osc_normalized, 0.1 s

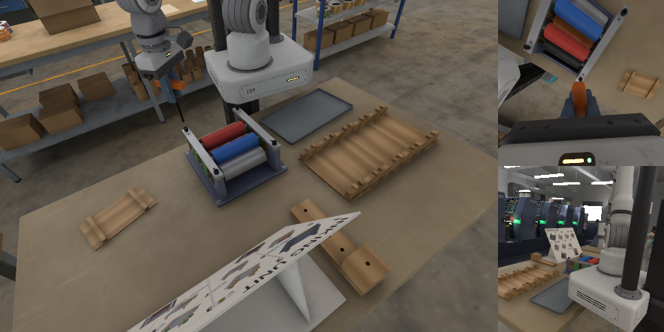R 280 -284 224, -1 0 -100, 74 -67 -1, 17. Base. Camera 893 -272 552, -66 17 -73, 35 93 -9

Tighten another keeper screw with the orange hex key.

[0.000, 0.000, 0.000, -0.003, -0.001, 0.317, 1.00, 0.000, 0.000, 0.000]
